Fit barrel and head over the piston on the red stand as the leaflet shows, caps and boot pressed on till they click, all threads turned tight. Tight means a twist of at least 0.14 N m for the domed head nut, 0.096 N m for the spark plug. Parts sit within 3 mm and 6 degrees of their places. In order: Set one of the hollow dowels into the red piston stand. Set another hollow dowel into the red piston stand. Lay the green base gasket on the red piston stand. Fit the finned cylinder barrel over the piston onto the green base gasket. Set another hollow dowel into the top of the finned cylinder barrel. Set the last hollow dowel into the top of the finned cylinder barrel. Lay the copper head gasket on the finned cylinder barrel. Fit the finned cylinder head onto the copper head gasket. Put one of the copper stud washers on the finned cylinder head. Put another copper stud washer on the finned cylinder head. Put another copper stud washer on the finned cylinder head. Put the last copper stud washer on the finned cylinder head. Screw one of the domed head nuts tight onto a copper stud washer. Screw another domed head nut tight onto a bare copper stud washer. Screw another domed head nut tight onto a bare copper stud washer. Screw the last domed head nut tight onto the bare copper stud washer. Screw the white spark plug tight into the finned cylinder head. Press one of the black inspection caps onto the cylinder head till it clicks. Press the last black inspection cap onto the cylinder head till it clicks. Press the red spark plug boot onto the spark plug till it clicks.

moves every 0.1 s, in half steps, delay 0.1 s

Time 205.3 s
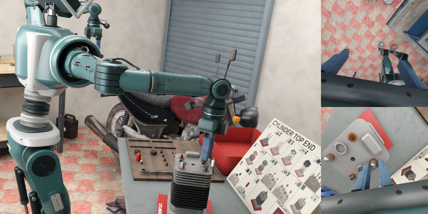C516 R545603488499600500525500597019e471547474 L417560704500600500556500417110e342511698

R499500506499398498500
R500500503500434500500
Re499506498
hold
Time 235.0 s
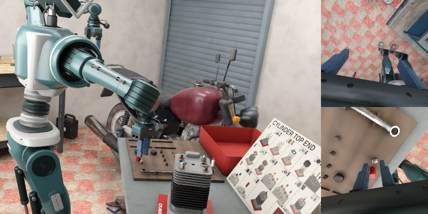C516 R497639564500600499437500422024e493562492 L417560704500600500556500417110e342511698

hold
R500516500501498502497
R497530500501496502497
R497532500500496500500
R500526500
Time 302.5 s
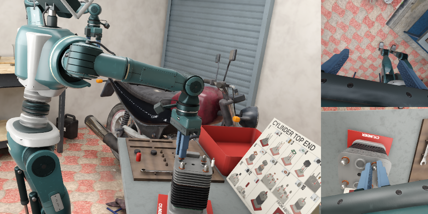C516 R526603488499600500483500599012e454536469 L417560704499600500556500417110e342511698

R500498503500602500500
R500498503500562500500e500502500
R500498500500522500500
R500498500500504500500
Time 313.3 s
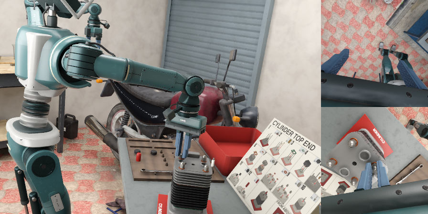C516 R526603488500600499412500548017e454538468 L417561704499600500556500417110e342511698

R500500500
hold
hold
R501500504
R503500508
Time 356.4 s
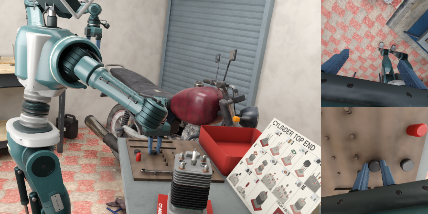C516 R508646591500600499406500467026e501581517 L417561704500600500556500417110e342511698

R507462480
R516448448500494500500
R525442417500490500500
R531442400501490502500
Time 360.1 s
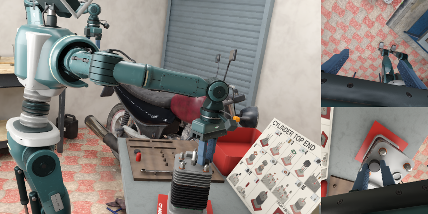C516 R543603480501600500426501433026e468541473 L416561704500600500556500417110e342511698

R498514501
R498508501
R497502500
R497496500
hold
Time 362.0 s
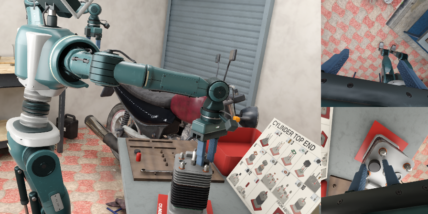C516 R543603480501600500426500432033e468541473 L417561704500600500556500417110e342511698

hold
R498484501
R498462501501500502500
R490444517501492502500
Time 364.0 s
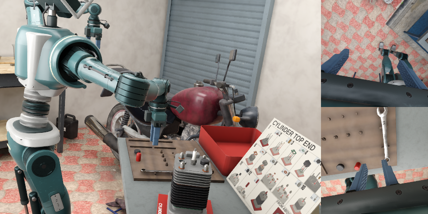C516 R504624561500600499531499405033e489560488 L417560704499600500556500417110e342511698

R453550602501460502500
R457548597502460499500
R458546588500462500500
R467538569500470500500
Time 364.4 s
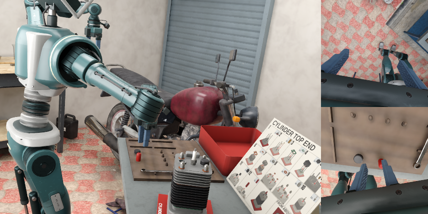C516 R494635582500600500558500418033e499575507 L417561704499600500556500417110e342511698

R479528543500484500500
R490518520
hold
hold
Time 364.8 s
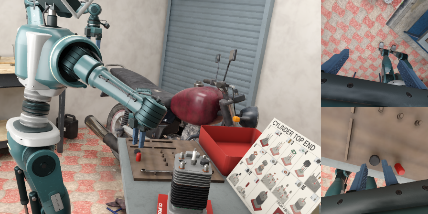C516 R491639588500600499564500423033e500579514 L417561704499600500556500417110e342511698

R502502499502500499503
R500516500
R500528500
R500532500
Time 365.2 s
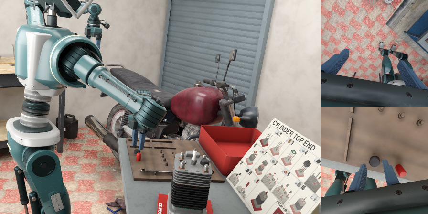C516 R491642588500600500564500423036e500580514 L417561704500600500556500417110e342511698

R497526500
R499516498
hold
hold
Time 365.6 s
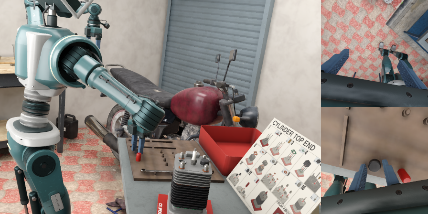C516 R491646588500600500564500423036e499582514 L417561704500600500556500417110e342511698

hold
R500500500500500500464
hold
hold
hold
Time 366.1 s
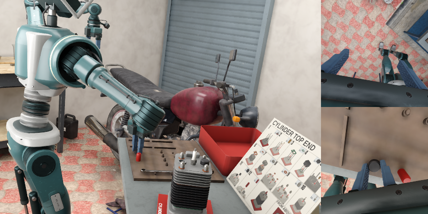C516 R491646588500600500564500423026e499582514 L417561704500600500556500417110e342511698

hold
hold
R500490500
R500472500
R507452482500506500500
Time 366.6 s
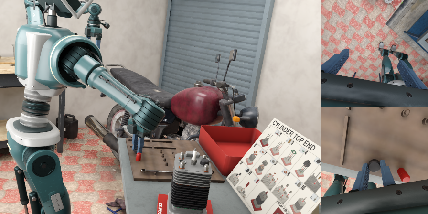C516 R491645588500600500564500423026e499581514 L417561704499600500556500417110e342511698

R515438454500516500500
R522438426501528502500
R529446409500538500500
R530454403498542501500
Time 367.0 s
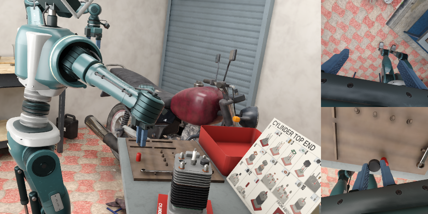C516 R496631574500600501547500412026e495569498 L417560704500600500556500417110e342511698

R532454399498542501500
R532454402500540500500
R531454400500540500500
R531454400500540500500
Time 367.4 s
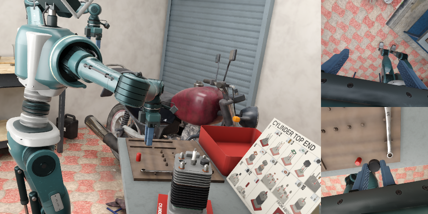C516 R503620552500600500518500402026e481552481 L417561704500600500556500417110e342511698

R534454398500540500500
R533454401500540500500e427448465
R532454402498540501500e433460473
R531456400498540501500e435460479
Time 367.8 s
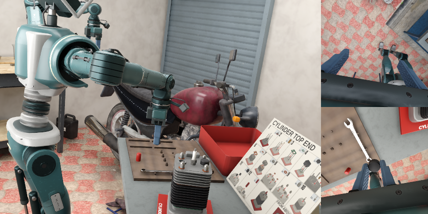C516 R510610530500600501487501401026e465539472 L417560704500600500556500417110e342511698

R531456400500540500500e442468486
R533454401500540500500e452478489
R532454399498542501500
R532460399498542501500
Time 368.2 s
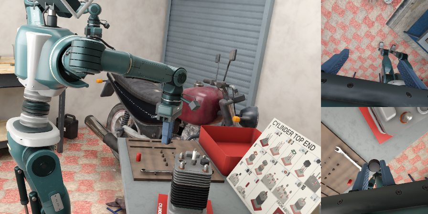C516 R517600508499600501457500410026e454533469 L417560704500600500556500417110e342511698

R534468398499542498500
R532484399499540498500
R530502406500540500500
R523518431498530501500
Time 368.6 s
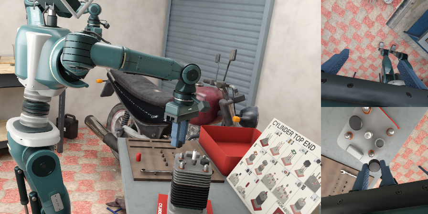C516 R525596486500600501431500428026e452531469 L417561704500600500556500417110e342511698

R514524462497514500500
R505520484
R500510497
hold
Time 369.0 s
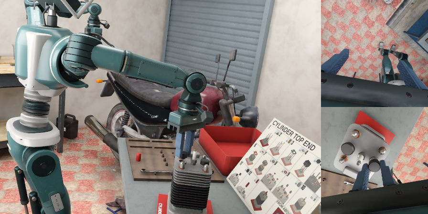C516 R526600480500600500426500433026e453531469 L417561704500600500556500417110e342511698

hold
R500500500
R500504500
R500510503
R499514506
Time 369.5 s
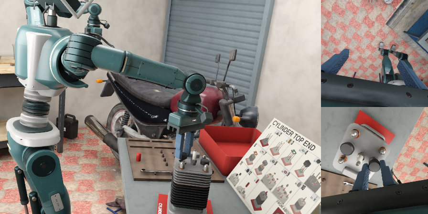C516 R526601481500600500426500432026e453532469 L417561704500600500556500417110e342511698

R500512503
R500512500
R500516500e500512497
R500522500501500502500e502508499
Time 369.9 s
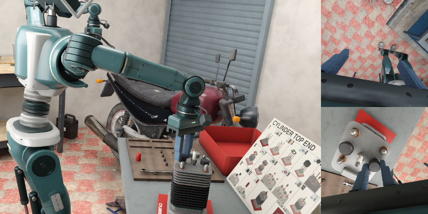C516 R526602481501600500426500432026e453532469 L416561704500600500556500417110e342511698

R500528500e506504501
R497526502e503504500
hold
hold
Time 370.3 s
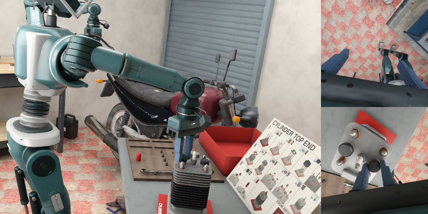C516 R527603481501600500426501433026e453533469 L416561704500600500556500417110e342511698

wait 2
R497518502
R497510502
R497506502
R497500502
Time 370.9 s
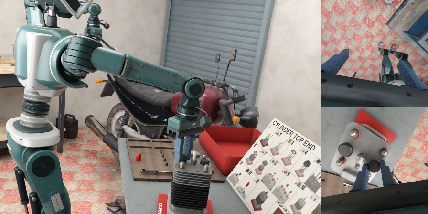C516 R527603481500600500426500432026e453533469 L417561704500600500556500417110e342511698

hold
hold
R498500501500500500510
R498500501500500500508
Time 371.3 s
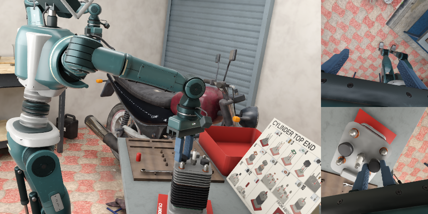C516 R526603481500600500426500432031e453533469 L417560704500600500556500417110e342511698

hold
hold
hold
R500492500
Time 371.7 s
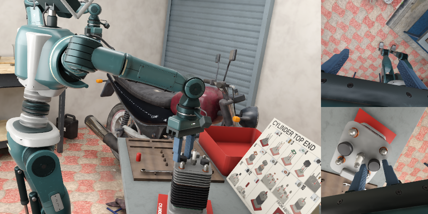C516 R526603481500600500426500432034e453533469 L417560704500600500556500417110e342511698

R502484499
R502482499
R500486497
R500492500
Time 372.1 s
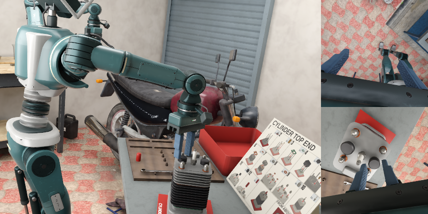C516 R526600481500600500426500432034e453532469 L417560704500600500556500417110e342511698

R500498500
hold
hold
R500500500500500500466
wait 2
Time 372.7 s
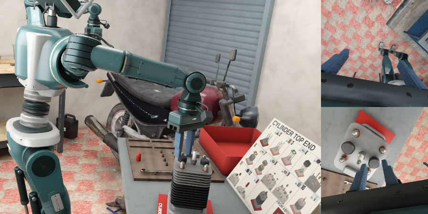C516 R526599481500600500426500432024e453532469 L417560704500600500556500417110e342511698

hold
hold
hold
R500504500
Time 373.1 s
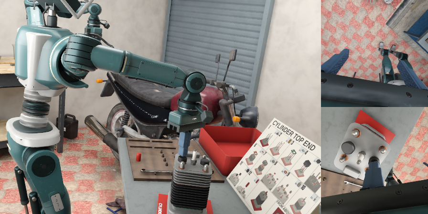C516 R526599481500600500426500432000e453532469 L417560704500600500556500417110e342511698

R500510500
R500516500
R500518500
R500522500
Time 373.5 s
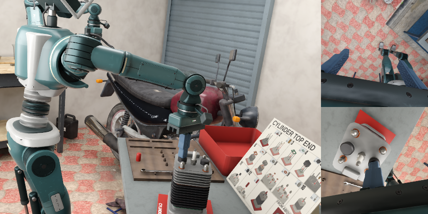C516 R526601481500600500426500432000e453532469 L416560704500600500556500417110e342511698

R500528500
R500534500
R498540501
R498542501
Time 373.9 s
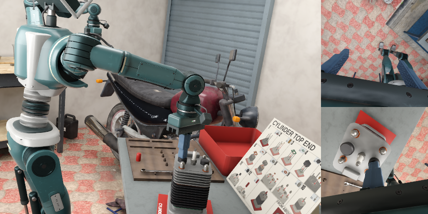C516 R526601481502600500426501433000e453532469 L416561704500600500556500417110e342511698

R498544501
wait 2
R500528500
R500512500
R498498501
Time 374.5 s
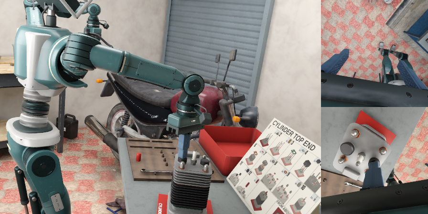C516 R526601481501600500426500433000e453532469 L416561704500600500556500417110e342511698

R500486503
R501484502
hold
hold
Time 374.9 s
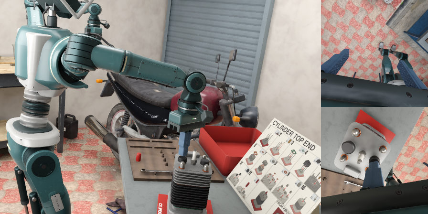C516 R526599481500600500426500432000e453532469 L416560704500600500556500417110e342511698

hold
R494492515500496500528
R488486534500492500500e490500497
R476490562500482500500e490502497
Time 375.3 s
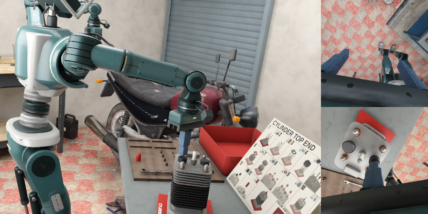C516 R526598483500600500428500431007e452531469 L417560704499600500556500417110e342511698

R468504588500472500500e493502498
R465520601500468500500
R463532602500466500500
R464540599500466500500
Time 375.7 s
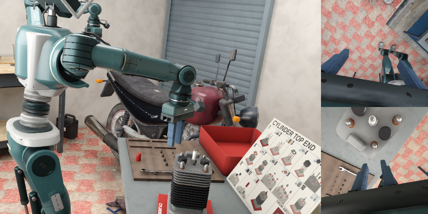C516 R519600502500600500444500417028e452532469 L417560704499600500556500417110e342511698

R464544599501468502500
R465546601501470502500
R467546599500470500500
R465546598500468500500
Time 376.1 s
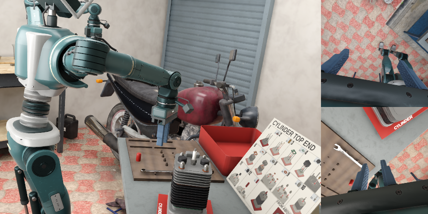C516 R510609524500600500465500406028e462536471 L417560704499600500556500417110e342511698

R465546598501468502500
R466546595501470502500
R465548598502468499500
R467550597502470499500
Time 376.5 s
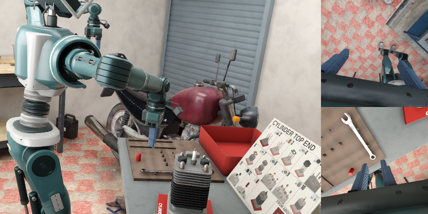C516 R503620545499600500489500401028e478549478 L417560704499600500556500417110e342511698

R466552595500470500500
R469548585500472500500e561574569
R473544575500474500500
R484534552500482500500
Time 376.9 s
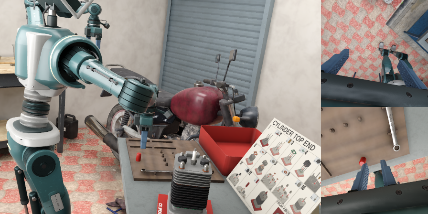C516 R495631565500600500511500401028e492565493 L417560704499600500556500417110e342511698

R489526528
R494514512
hold
hold
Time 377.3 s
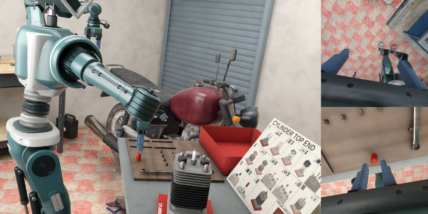C516 R493635571500600500516500401028e494569497 L417560704500600500556500417110e342511698

hold
R500508500
R500520500
R500534500
R502540499
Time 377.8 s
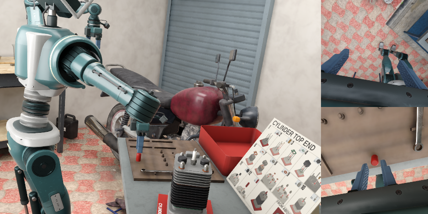C516 R493639571500600500516500401028e494571497 L417560704500600500556500417110e342511698

R500534500
R500522500
hold
R500502500
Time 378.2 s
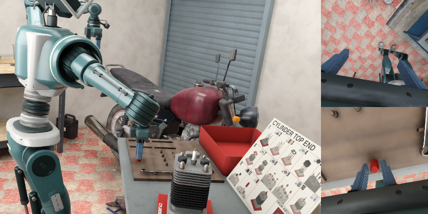C516 R493644571500600500517500401028e494573498 L417560704500600500556500417110e342511698

hold
hold
R500500500500500500472
hold
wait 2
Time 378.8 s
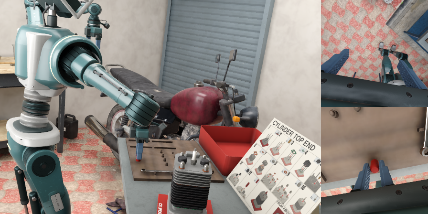C516 R493645571500600500517500401019e494573498 L417561704500600500556500417110e342511698

hold
hold
R500490497
R504474492
R513456473500512500500
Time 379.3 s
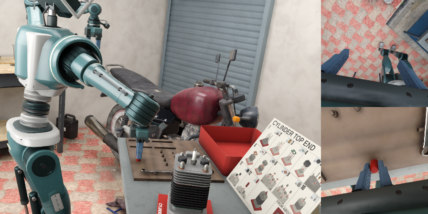C516 R493643571500600500516500401018e493571497 L417561704499600500556500417110e342511698

R525438447500532500500
R533432423500546500500
R537434415500550500500
R539436414500550500500
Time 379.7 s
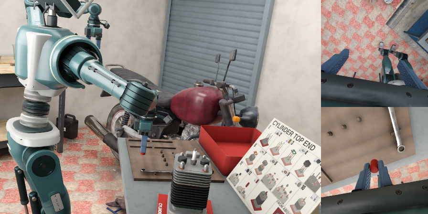C516 R499630558500600500491500400018e485556484 L417560704500600500556500417110e342511698

R541438410500550500500
R539440409500550500500
R541440407500548500500
R542442409500550500500e437458472
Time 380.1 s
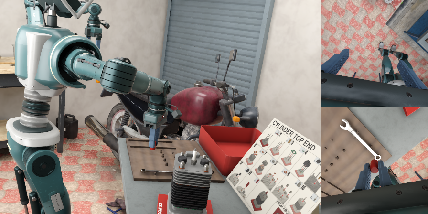C516 R507618541500600500459500409018e474544476 L417561704500600500556500417110e342511698

R541444407500552500500
R539446409500554500500
R541446407498554501500
R543446406498552501500
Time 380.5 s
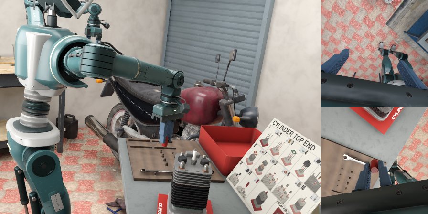C516 R517604518500600501423500436018e459535470 L417561704500600500556500417110e342511698

R541446407500550500500
R541446407500554500500e488496497
R541448407499558498500e500502500
R541456410497556500500
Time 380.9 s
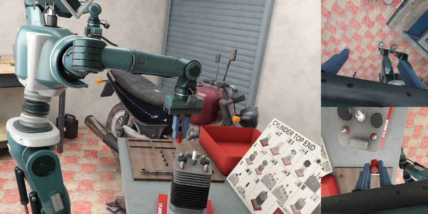C516 R527592498500600501404500472018e457533470 L417560704500600500556500417110e342511698

R538468417498546501500
R530488436500530500500
R517508463499516498500
R507514482497508500500
